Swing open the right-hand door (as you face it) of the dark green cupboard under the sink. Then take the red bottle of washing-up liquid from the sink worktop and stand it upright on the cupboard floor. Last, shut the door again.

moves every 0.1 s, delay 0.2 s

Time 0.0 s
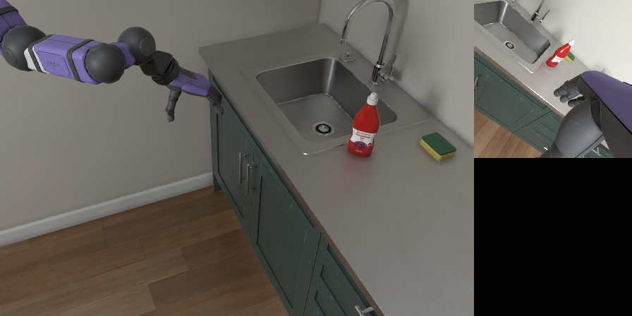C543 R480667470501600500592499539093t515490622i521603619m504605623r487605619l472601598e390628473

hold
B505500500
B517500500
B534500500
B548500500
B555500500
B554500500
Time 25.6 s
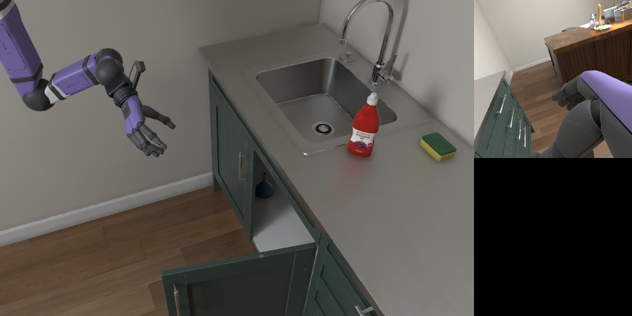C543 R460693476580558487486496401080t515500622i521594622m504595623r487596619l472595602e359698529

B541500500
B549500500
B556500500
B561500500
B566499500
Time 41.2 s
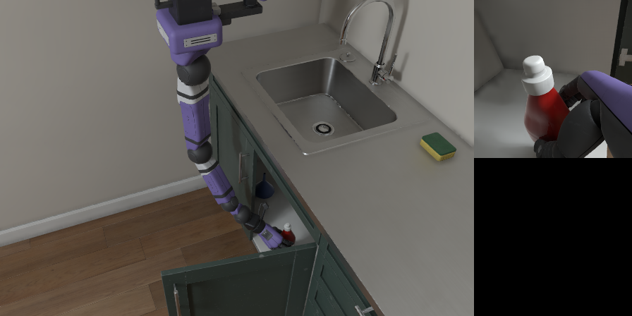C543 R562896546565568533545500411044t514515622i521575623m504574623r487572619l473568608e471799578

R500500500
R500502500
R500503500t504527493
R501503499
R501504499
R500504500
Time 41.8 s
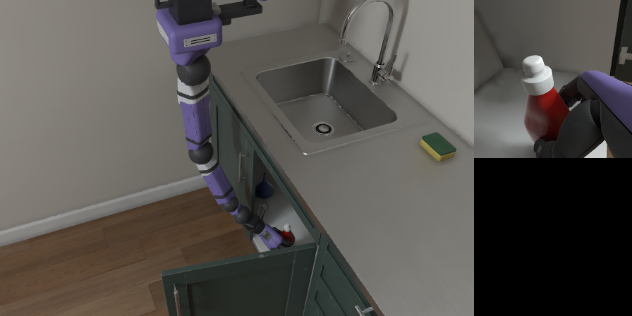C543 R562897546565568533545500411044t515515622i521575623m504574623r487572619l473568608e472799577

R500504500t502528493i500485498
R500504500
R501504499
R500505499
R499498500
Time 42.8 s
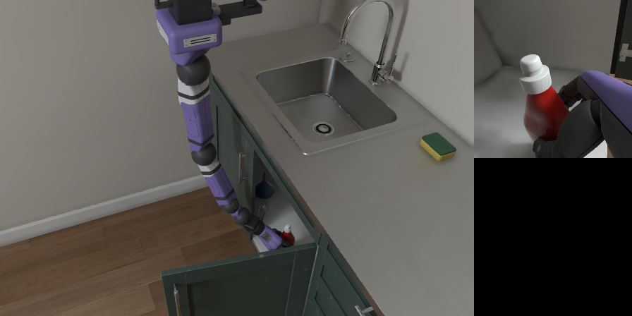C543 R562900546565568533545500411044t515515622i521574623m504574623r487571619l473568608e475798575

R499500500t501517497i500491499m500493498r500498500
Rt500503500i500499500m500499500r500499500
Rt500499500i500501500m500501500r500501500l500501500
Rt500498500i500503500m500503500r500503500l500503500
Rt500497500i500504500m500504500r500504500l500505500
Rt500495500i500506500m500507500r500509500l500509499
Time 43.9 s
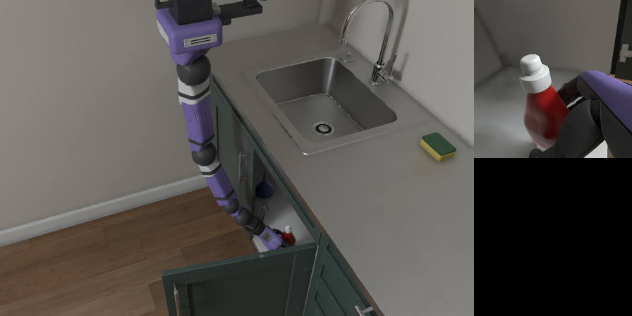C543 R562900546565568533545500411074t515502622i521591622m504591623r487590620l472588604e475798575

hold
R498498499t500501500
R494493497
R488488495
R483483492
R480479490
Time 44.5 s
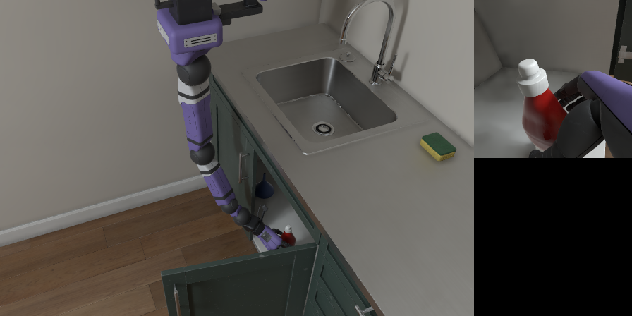C543 R560898545565568533545500411076t515502622i521593622m504593623r487593620l472593603e473799576

R480477489
R482479491
R486484493
R491489495
R496495497
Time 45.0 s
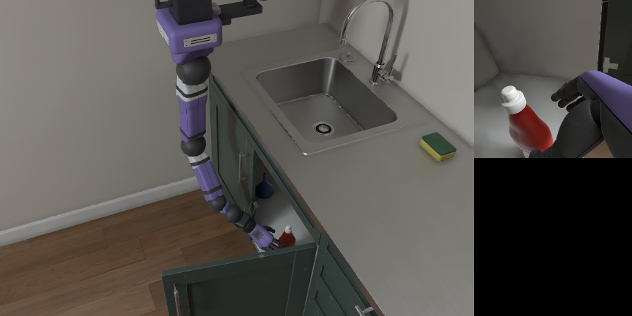C543 R551888540565568533545500411076t515502622i521593622m504593623r487593620l472593603e463798587

hold
R500500500
hold
Rt500502500i500498501m500498500r500498500l500498501
R500494495499501499500t500505500m500499499r500497500
R501485487499501498500t500501500m500499500r500499500l500499500
R501473479498502497500t500505500i500497501m500499500r500499500
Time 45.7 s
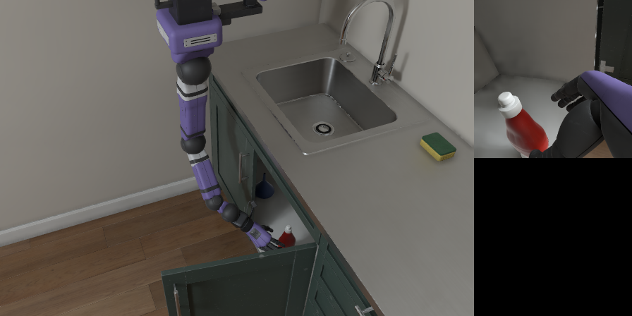C543 R549886539565568533545500411075t515503622i521593622m504593623r487593620l472592603e463798590

R501463472497503497500t501514499i499492501m500495500
R499456469496504496500t500502500i500498500m500499500r500499500
R497453468496504496500t500496500i500501500
R496451468495504497500m500501500
R495451469495504497500
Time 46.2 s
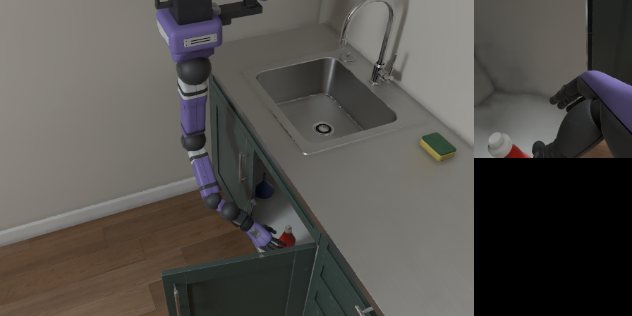C543 R549871529570566527541494409059t516513622i521586623m504589623r487591620l472591603e463797594

R495451470495504497500
R494451469496504497500
R493450470495504498500
R492450471495504498500
R492450473495504498500
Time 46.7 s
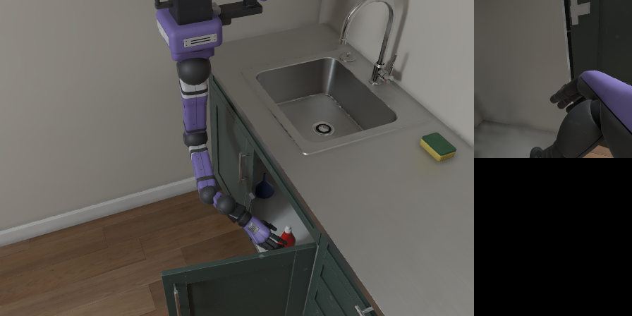C543 R547846513575564517534485407070t515505622i521590623m504590623r487591620l472591603e465797596

R492449472495504498500
R492449472495504498500
R491449473495504498500
R490449475495504498500
R490448475494505498500
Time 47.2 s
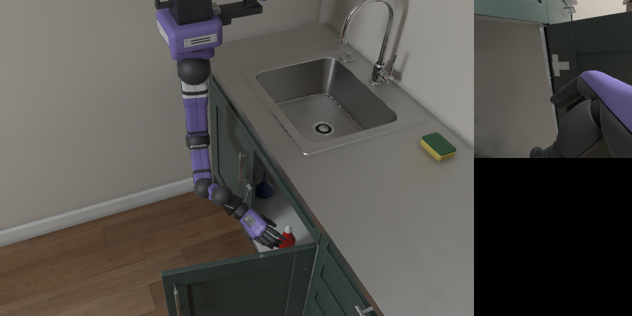C543 R543820498577563506527476407070t515505622i521590623m504590623r487591620l472591603e468798593

R490448475494505498500
R490449475494505499500
R490452471495506499500
R491456465496506499500
R492463457498506500500
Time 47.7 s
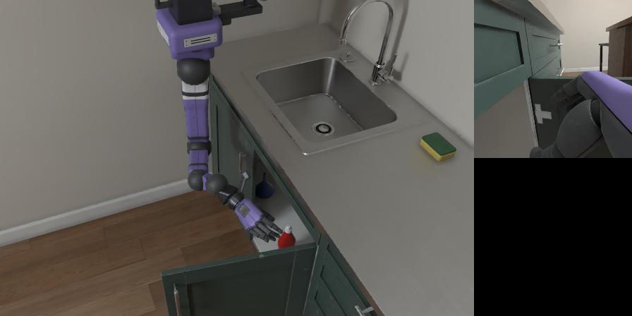C543 R538794485579561493519466408070t515505622i521590623m504590623r487591620l472591603e470799582

R492472450499505500500
R492480445501505501500
R491485444502505501500
R490490443504506502500
R488497443506506503500
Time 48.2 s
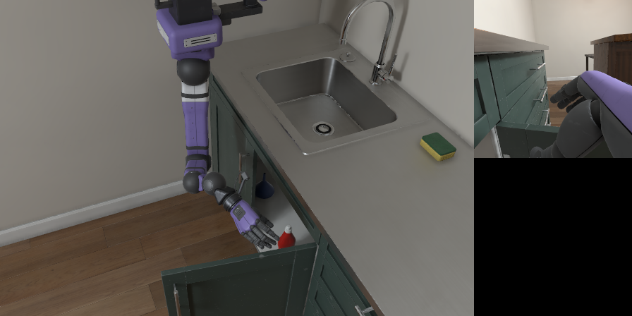C543 R534777462578561484510463408070t515505622i521590623m504590623r487591620l472591603e470796558

R486506445507506504500
R483514448509506505500
R480525455511507507500
R477532463513507507500
R477534477512506507500
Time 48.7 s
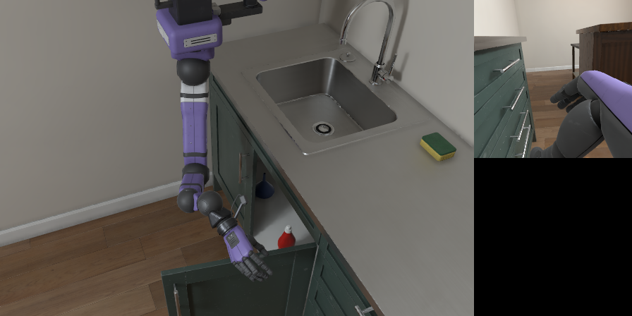C543 R527777434573566484502474403070t515505622i521590623m504590623r487591620l472591603e470787534

R479531491510505506500
R483526504508505506500
R486521513507505505500
R487514520505505503500
R487509524503504502500
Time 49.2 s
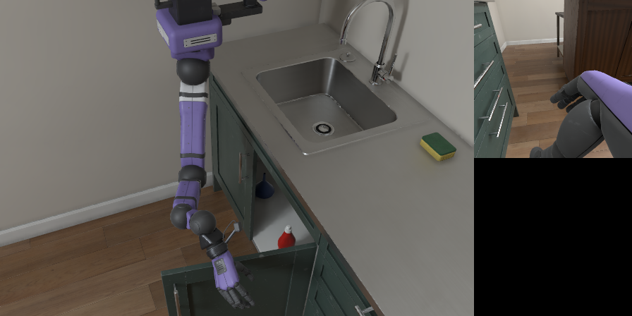C543 R517792423565576491495491400070t515505622i521590623m504590623r487591620l472591603e468783527

R486506531501504501500
R487503536500504501500
R486503544500505500500
R487502546499505499500t498498500
R490501545499504498500
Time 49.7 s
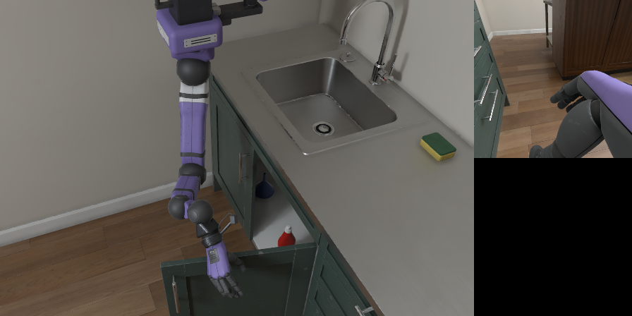C543 R510797437560579489487497401069t516506622i521590623m504590623r487591620l472591603e467789538

R493500545499503498500t499499500
R495500545499502497500
R498501546499502496500
R501502546499501495500
R504502546499500495500
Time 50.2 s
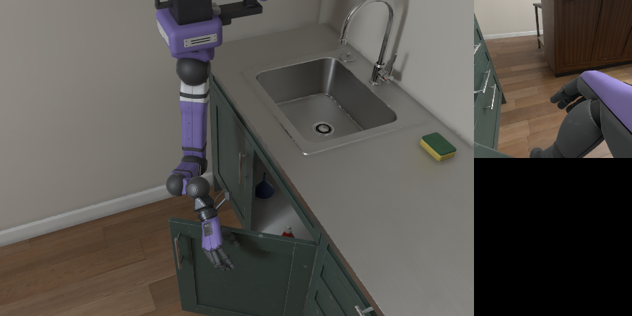C543 R505798457561578484480496402070t515505622i521590623m504590623r487591620l472591603e467796559

R507503545500498495500t501500500
R511504544500497494500
R517506541501496494500
R521509539502495493500
R523509535502494494500
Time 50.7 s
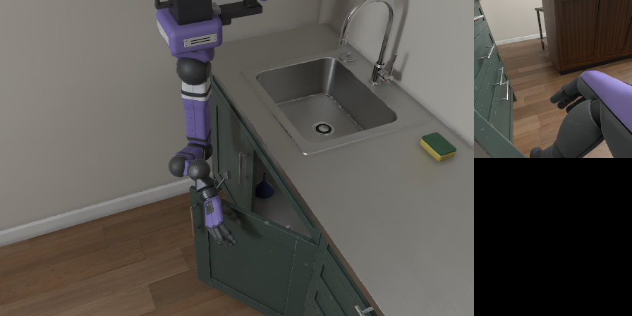C543 R507798483568571483480496402070t515505622i521590623m504590623r487591620l472591603e471799583

R523509531502494494500t500499500
R523507528502494495500
R522506524502494495500
R521504521502494496500
R520504519502494496500
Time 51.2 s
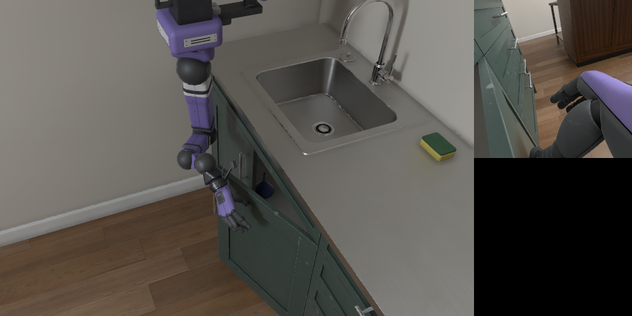C543 R517802499576565491488501401070t515505622i521590623m504590623r487591620l472591603e474796602

R519503518502495496500
R517502516501495496500
R516501515501496497500
R514501513501496498500
R512501511501497498500
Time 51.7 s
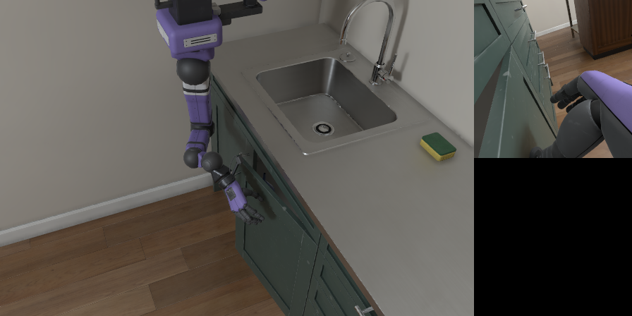C543 R527804510580559501498505400070t515505622i521590623m504590623r487591620l472591603e471794609

R509501508501497498500
R506500505
R502500502
hold
hold
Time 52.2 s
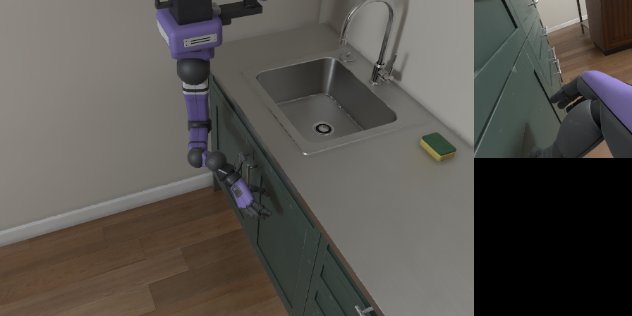C543 R534804516582556507504506400070t515505622i521590623m504590623r487591620l472591603e468793611

hold
R495500495499501501500t500495500i500505499m500505500r500505500l500503499
R489501489498502502500
R480502482497503504500
R474502479496503505500
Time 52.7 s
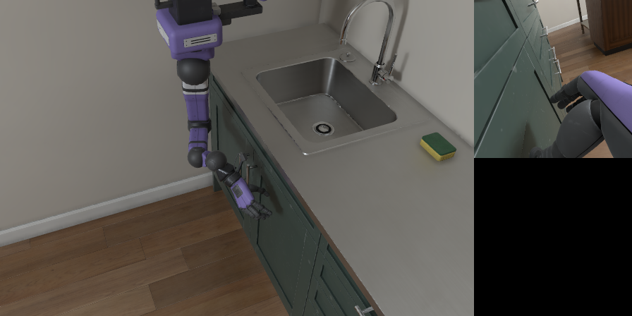C543 R533804516582557506504506400071t515504622i521590623m504591623r487591620l472592603e469793611

R471503479495504506500l500501500
R471503482496504506500
R477503487497503505500
R484501491498502503500
R492501496499501502500
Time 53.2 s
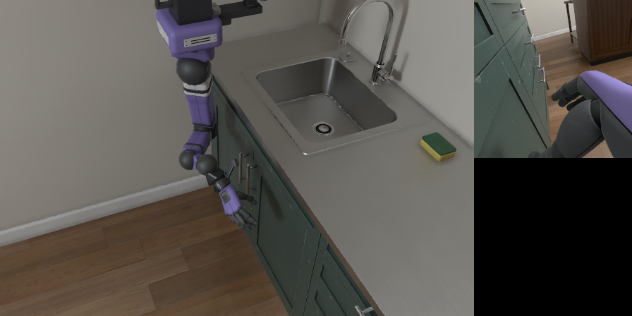C543 R521806506577563497497499400080t515500622i521595622m504595623r487595620l472594602e475794606

hold
hold
hold
hold
hold
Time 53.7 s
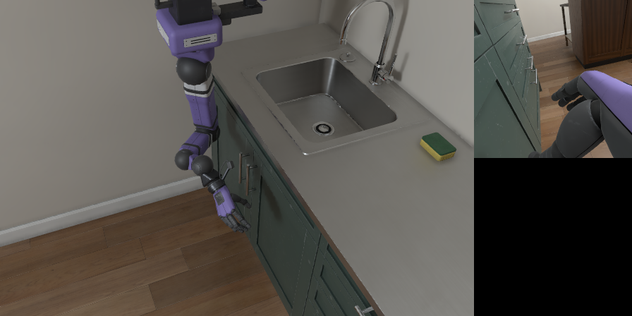C543 R516806504575566495496497400080t515500622i521595622m504595623r487595620l472594602e477795604

hold
hold
hold
hold
hold
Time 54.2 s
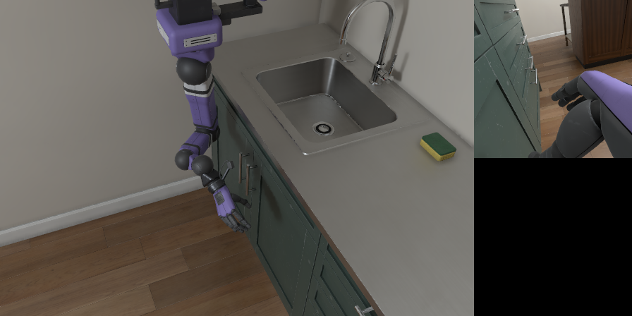C543 R516806504575566495496497400080t515500622i521595622m504595623r487595620l472594602e477795604

done
